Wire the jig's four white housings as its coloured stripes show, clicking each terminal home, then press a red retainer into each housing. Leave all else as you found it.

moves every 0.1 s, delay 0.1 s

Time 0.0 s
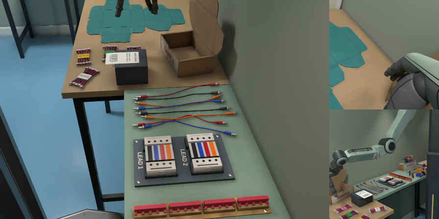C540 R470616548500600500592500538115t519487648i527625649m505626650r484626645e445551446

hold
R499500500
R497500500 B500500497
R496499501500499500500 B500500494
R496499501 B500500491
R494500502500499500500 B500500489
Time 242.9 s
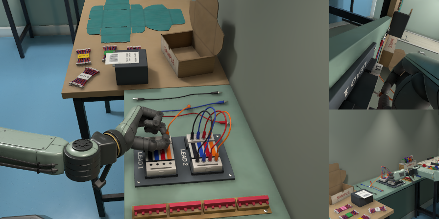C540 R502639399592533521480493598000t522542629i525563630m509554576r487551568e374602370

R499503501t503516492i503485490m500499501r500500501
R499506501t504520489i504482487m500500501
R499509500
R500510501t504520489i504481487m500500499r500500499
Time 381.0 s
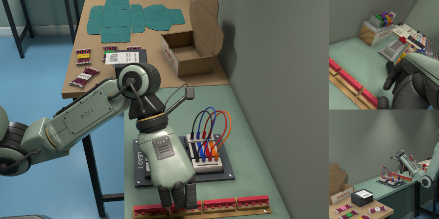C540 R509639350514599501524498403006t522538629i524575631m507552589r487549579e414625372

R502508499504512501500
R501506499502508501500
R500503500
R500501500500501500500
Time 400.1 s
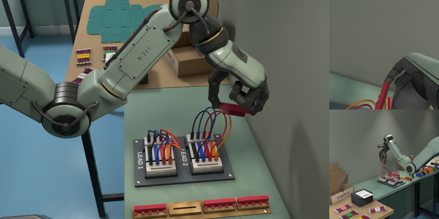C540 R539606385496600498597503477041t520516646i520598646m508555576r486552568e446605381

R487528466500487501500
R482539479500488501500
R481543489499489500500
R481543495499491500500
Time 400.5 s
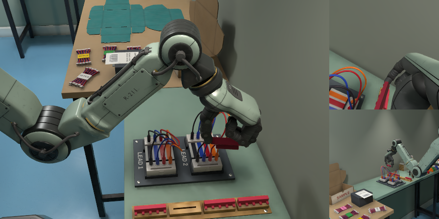C540 R533620372495600497600505497041t521516646i520598646m508555576r486552568e438612370

R484537499500492500500
R489528502501493499500
R494518504501496499500
R497510504500498500500
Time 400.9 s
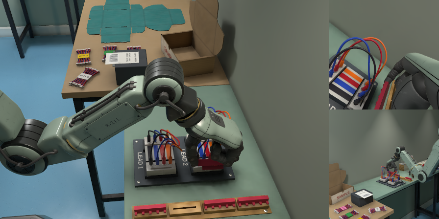C540 R526635371497600496600504509041t521516646i520598646m508555576r486552568e426620368

hold
hold
R500500500
hold
R500500500501500500500
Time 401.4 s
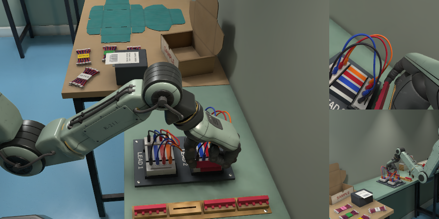C540 R526637372497600496599504510041t521516646i520598646m508555576r486552568e424621368

R500500500506500500500
R500500501512500501500
R499500501516500501500
R499500501518500501500
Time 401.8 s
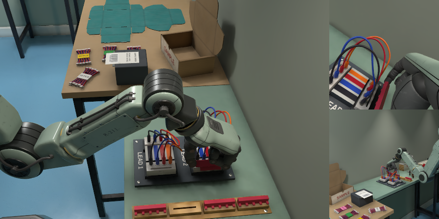C540 R526637373496600508599503510041t521516646i520598646m508555576r486552568e424621366

R500501501518499501500
R500501501518500501500
R500501501518500502500
R500502501518500502500t501529493i503471495
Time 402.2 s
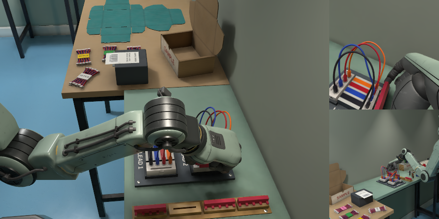C540 R526637375493592538599503512041t521516646i520598646m508555576r486552568e423621360

R500502500518500501500
R499503500519500501500
R500503500519500502500
R500504500517499502500
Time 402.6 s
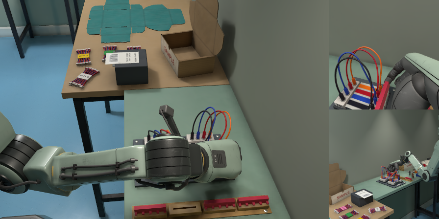C540 R526637376491579560599502513040t520517646i520599646m508555576r486552568e423621357

R500504500513500501500
R500503499509500501500
R500503500505500500500
R500504500
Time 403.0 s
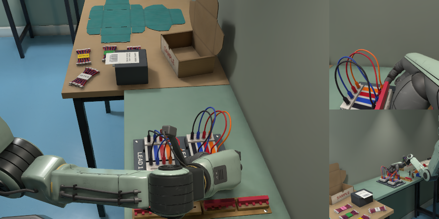C540 R526638377489567573599501514040t520517646i520599646m508555576r486552568e423620354

R500505500
R500504500
R500503500
R500503500
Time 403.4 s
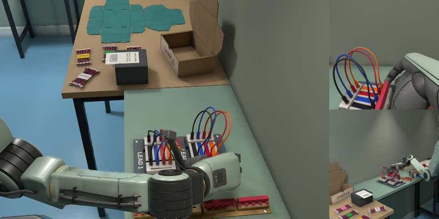C540 R526640377489567574599501513040t520517646i520599646m508555576r486552568e422621354

hold
hold
hold
R500502500t502531492i504467493
R500504500i504466493
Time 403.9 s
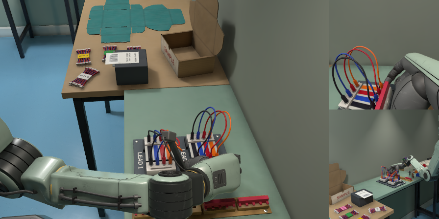C540 R526641377490567574599501513040t520517646i520599646m508555576r486552568e422621354

R500506500
R500508500
R500510501
R500512501500500501500
